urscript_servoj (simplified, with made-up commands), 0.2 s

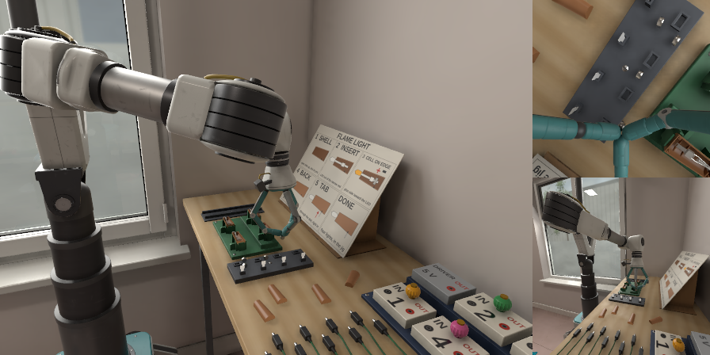R joints 81 47 -101 121 69 -86 -18, 496 -195 40, 4 -15 -99, -9 98 -15, 1, tips 0 -8 168, 6 4 168, -5 3 167. Torso joints 362. Base. Camera 168 -924 492, 34 88 -33, 93 -36 0
servoj([1.4067, 0.8201, -1.7650, 2.1151, 1.1988, -1.4982, -0.3160])
rq_move(253)
set_thumb([0.000, -0.008, 0.168])
set_index([0.006, 0.004, 0.168])
set_middle([-0.005, 0.003, 0.167])
set_torso([0.362])
set_base([0.000, 0.000, 0.0000])

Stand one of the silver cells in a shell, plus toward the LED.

servoj([1.4059, 0.7253, -1.7203, 2.1140, 1.2571, -1.5653, -0.0761])
rq_move(255)
set_thumb([0.000, -0.006, 0.167])
set_index([0.005, 0.003, 0.167])
set_middle([-0.004, 0.003, 0.167])
set_base([0.000, 0.000, -0.0001])
